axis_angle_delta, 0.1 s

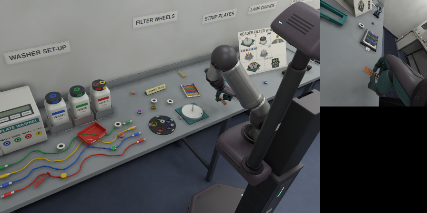R 393 -109 50, 0 0 -100, -19 -98 0, 5, tips 18 32 107, 18 60 108, 6 43 67, -10 40 59, -21 40 53. Base. Camera -414 889 1007, 63 -44 -64, -53 -85 6

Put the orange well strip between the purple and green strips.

position: 0.6 -5.4 3.4; rotation: -0.02 0.02 1.00 2.5; gripper: 0.0; thumb: 0.0 0.5 -0.3; index: 0.1 -0.6 -0.3; middle: 0.0 0.0 -0.2; ring: 0.0 0.1 -0.2; little: 0.0 0.1 -0.1
